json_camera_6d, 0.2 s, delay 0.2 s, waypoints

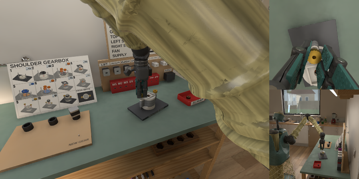R 35 18 656, 3 89 46, -17 -45 88, 21. Camera 1263, -3 -88 -47
{"arm": {"position": [0.035, 0.018, 0.656], "rotation": [-0.986, 0.107, -0.131, -0.166, -0.449, 0.878], "gripper": 0.021}}

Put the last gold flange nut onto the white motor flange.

{"arm": {"position": [0.035, 0.021, 0.659], "rotation": [-0.986, 0.107, -0.131, -0.165, -0.450, 0.878], "gripper": 0.015}}
